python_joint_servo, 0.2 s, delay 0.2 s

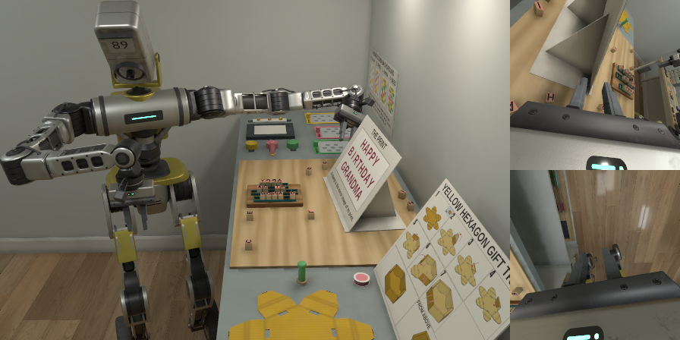R joints 86 27 -80 96 -93 98 78, 445 -79 106, 0 0 -100, -15 -99 0, 28. L joints 123 114 -98 44 -58 107 -58, 183 675 139, 68 -50 -53, -22 -84 50, 28. Torso joints 357. Base. Camera 1612 -113 790, -86 27 -43, 31 95 -3
right.servo_j([1.493, 0.466, -1.394, 1.684, -1.627, 1.716, 1.356])
right.gripper.move(0.028)
left.servo_j([2.150, 1.998, -1.711, 0.770, -1.005, 1.873, -1.017])
left.gripper.move(0.028)
torso.move(0.357)
base.move(0.000, 0.000, 0.000)

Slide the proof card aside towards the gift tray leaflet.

left.servo_j([2.209, 2.066, -1.839, 0.959, -0.972, 1.734, -0.954])
